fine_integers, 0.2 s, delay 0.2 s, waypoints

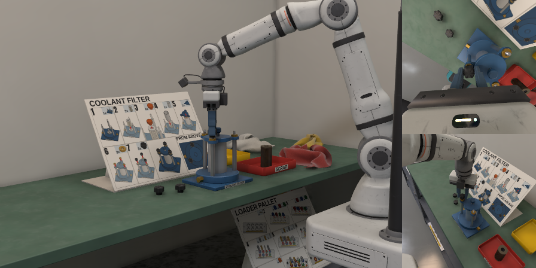R 473 233 172, 0 1 -100, 66 -75 0, 25. Camera -603 1277 401, 72 -67 -16, -68 -73 -1
47307,23332,17218,-29311,-11156,-32,2533

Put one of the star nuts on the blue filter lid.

47381,23261,17165,-23118,-21156,-33,3746
